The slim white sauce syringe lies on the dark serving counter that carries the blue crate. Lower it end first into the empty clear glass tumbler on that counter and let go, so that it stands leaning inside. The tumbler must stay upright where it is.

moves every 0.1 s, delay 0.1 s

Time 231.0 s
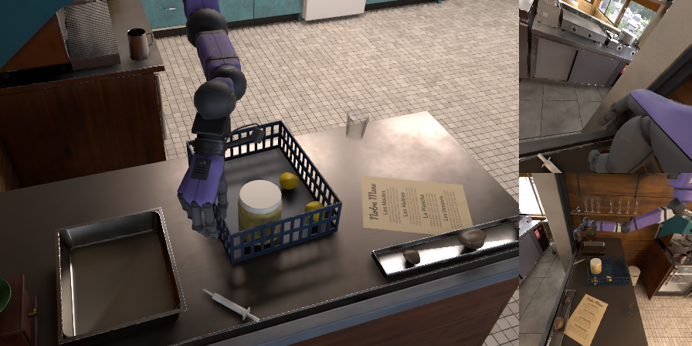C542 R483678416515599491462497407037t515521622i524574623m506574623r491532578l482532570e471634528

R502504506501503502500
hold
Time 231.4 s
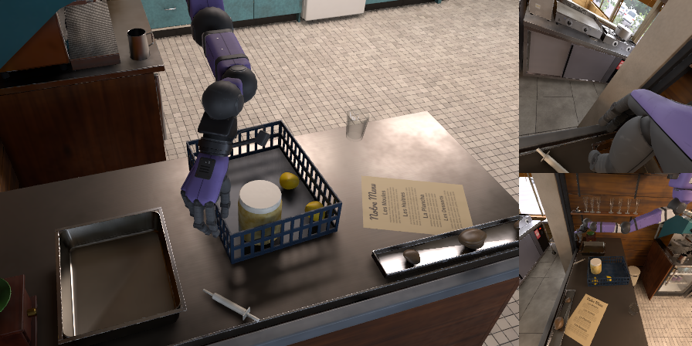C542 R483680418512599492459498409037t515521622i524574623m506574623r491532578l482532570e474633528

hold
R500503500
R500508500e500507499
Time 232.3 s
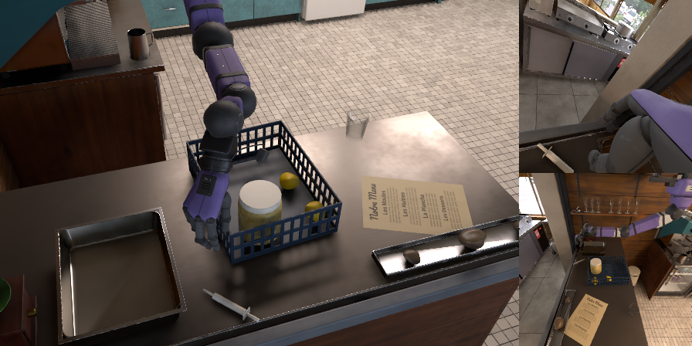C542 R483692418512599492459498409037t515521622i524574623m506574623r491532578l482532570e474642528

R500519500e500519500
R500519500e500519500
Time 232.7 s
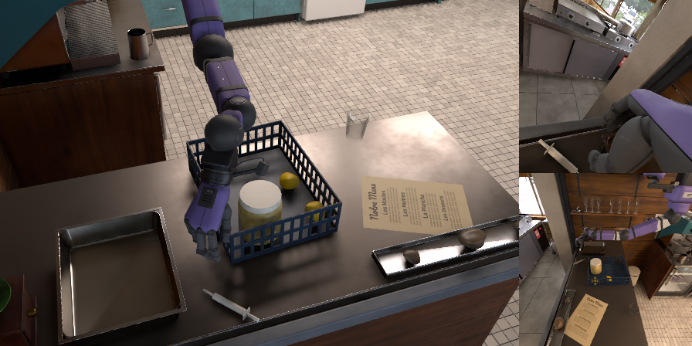C542 R483700418512599492459498409037t515521622i524574623m506574623r491532578l482532570e474650528

R500519500e500519499
R500519500e500519499
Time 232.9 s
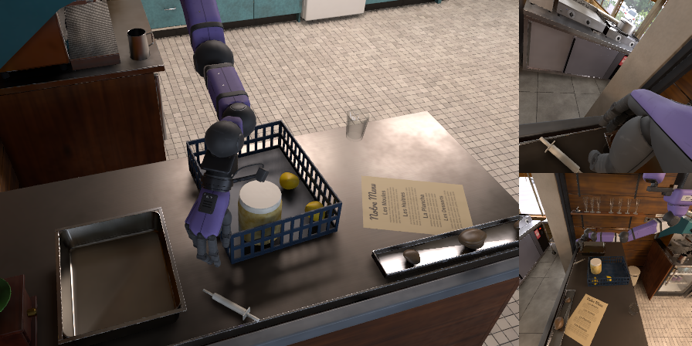C542 R483704418512599492459498409037t515521622i524574623m506574623r491532578l482532570e474654528

R500519500e500519500
R500518500e500519500
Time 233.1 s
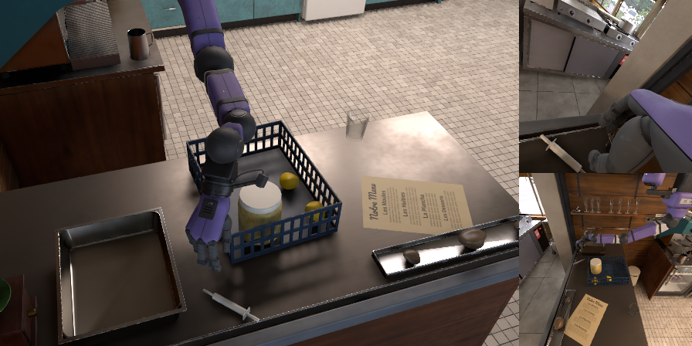C542 R483707418512599492459498409037t515521622i524574623m506574623r491532578l482532570e474658528

R500518500e500519500
R500519500e500519500
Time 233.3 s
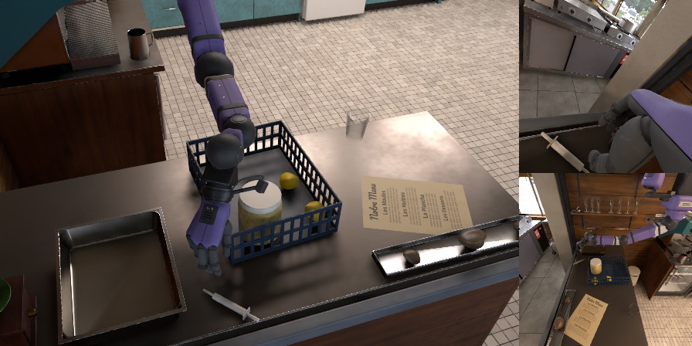C542 R483712418512599492459498409037t515521622i524574623m506574623r491532578l482532570e474662528

R500519500e500519500
R500519500e500519500
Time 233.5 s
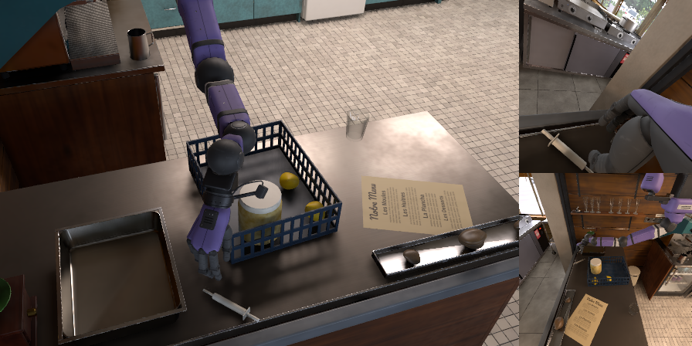C542 R483716418512599492459498409037t515521622i524574623m506574623r491532578l482532570e474666528

R500519500e500519500
R500519500e500519500
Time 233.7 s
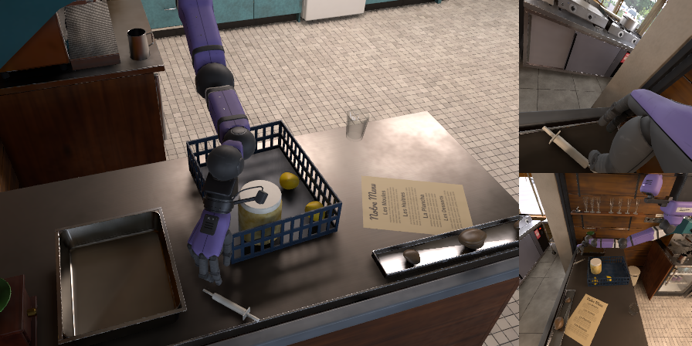C542 R483719418512599492459498409037t515521622i524574623m506574623r491532578l482532570e474670528

R500519500e500519500
R500519500e500519500
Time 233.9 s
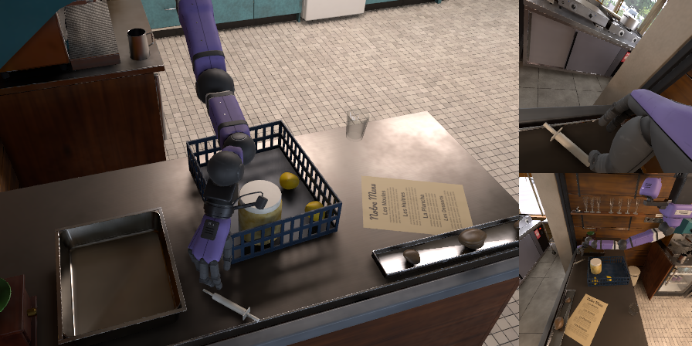C542 R483723418512599492459498409037t515521622i524574623m506574623r491532578l482532570e474674528

R500517500e500519499
R500513500e501518499
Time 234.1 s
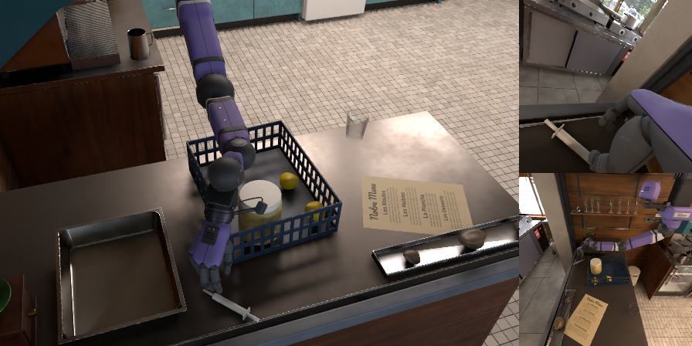C542 R483727418512599492459498409037t515521622i524574623m506574623r491532578l482532570e474678528

R500507500e501512499
hold
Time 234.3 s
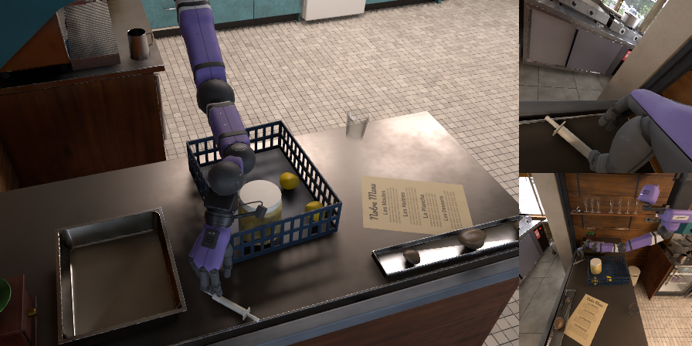C542 R483730418512599492459498409037t515521622i524574623m506574623r491532578l482532570e474682528

hold
hold
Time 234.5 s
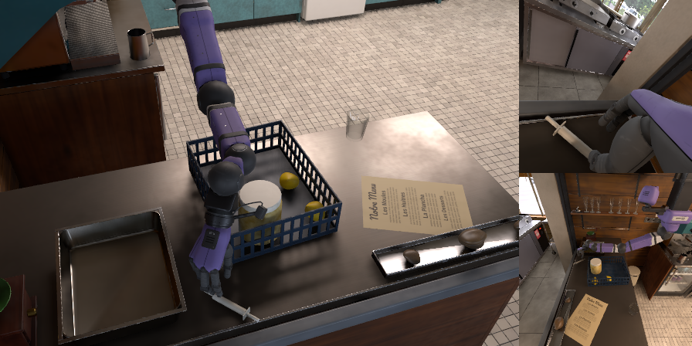C542 R483730418512599492459498409037t515521622i524574623m506574623r491532578l482532570e474683528

hold
hold
R501509501
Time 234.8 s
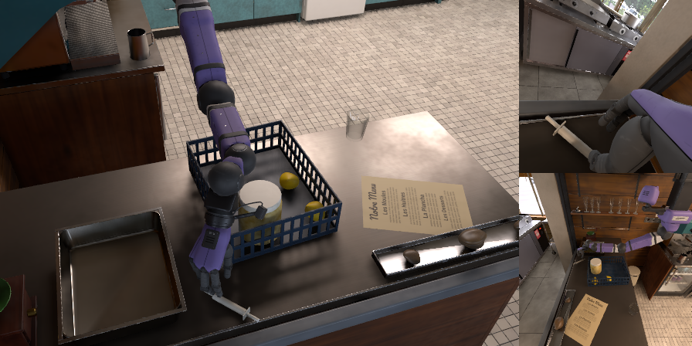C542 R483730418512599492459498409037t515521622i524574623m506574623r491532578l482532570e474683528

R501519502
R501526503
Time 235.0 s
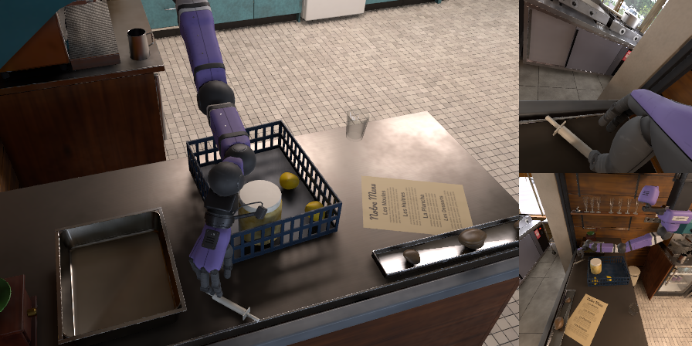C542 R483731418512599492459498409037t515521622i524574623m506574623r491532578l482532570e474683528

R500526501
R501522500
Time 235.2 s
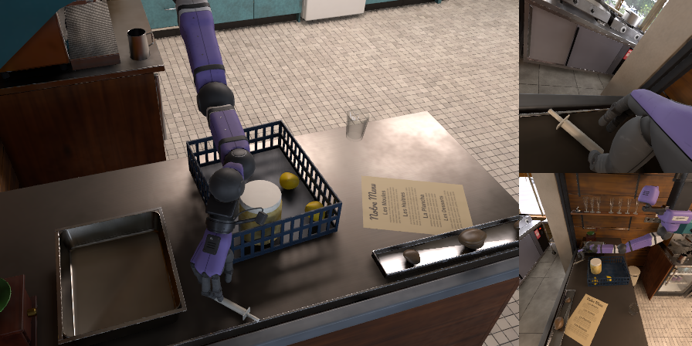C542 R483736419512599492459498409037t515521622i524574623m506574623r491532578l482532570e474685529

R500518500
R500513500
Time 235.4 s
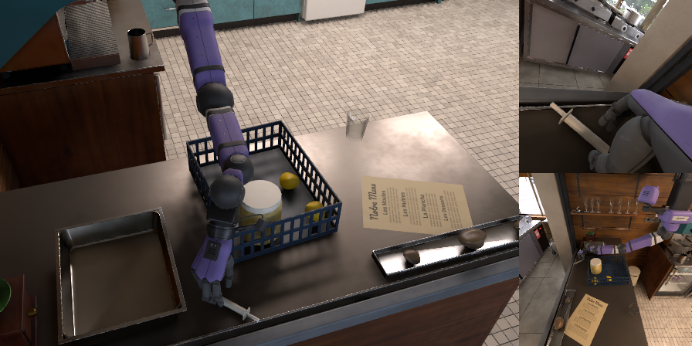C542 R483741419512599493459498409037t515521622i524574623m506574623r491532578l482532570e473685529

R500510500
hold
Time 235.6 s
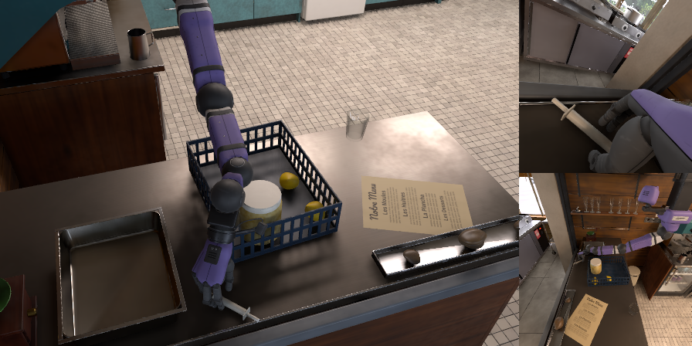C542 R483744419512599492459498409037t515521622i524574623m506574623r491532578l482532570e473685529

R500502500
hold
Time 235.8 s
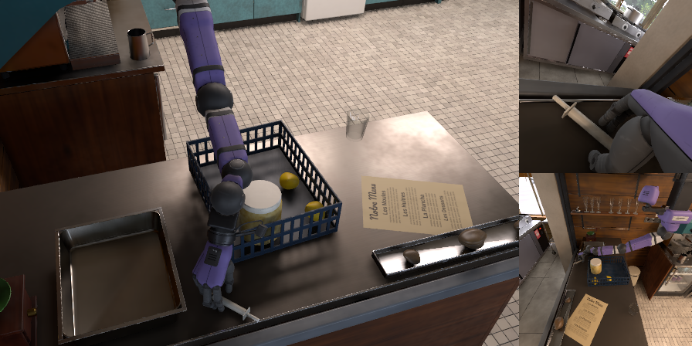C542 R484745419512599492459498409037t515521622i524574623m506574623r491532578l482532570e473685529

hold
R500502500
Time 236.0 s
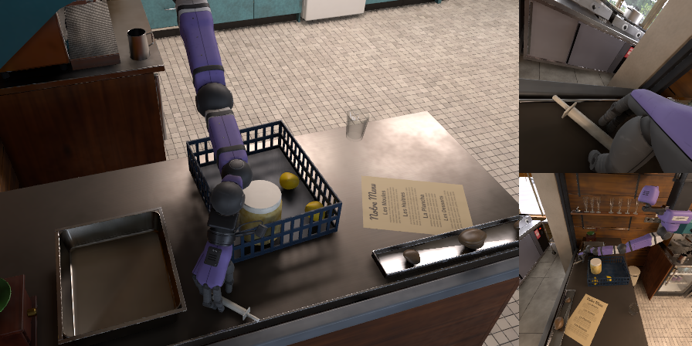C542 R483745419512599492459498409037t515521622i524574623m506574623r491532578l482532570e473685529

R500503500
R500503500
